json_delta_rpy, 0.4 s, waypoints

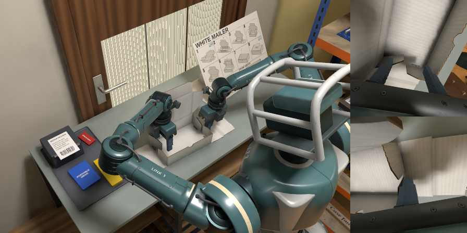R 441 -109 33, 5 20 -98, 0 -98 -20, 0. L 470 93 71, -1 -1 -100, -100 1 1, 68. Base. Camera -204 578 1059, 54 -44 -72, -62 -78 1

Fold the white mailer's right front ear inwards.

{"right": {"position": {"x": -19.2, "y": 30.5, "z": -2.0}, "rotation": {"roll": 0.3, "pitch": -0.6, "yaw": 0.2}}, "left": {"position": {"x": -4.0, "y": 0.7, "z": -14.9}, "rotation": {"roll": -0.1, "pitch": 2.8, "yaw": -0.1}, "grip": 0.61}, "base": {"forward": -0.6, "left": 0.1, "turn_left": 0.0}}
